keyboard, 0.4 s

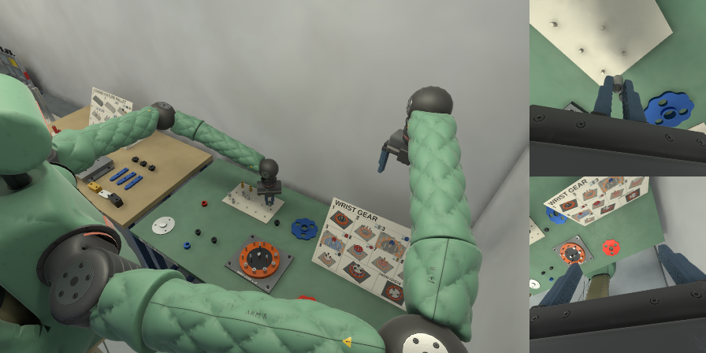R 345 549 592, 0 100 0, 69 0 -73, 110. L -6 1063 1000, 1 100 0, 100 -1 2, 15. Base. Camera 1159, -2 67 74, 100 3 0

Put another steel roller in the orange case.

L> a38 r12 s86 q1 x15
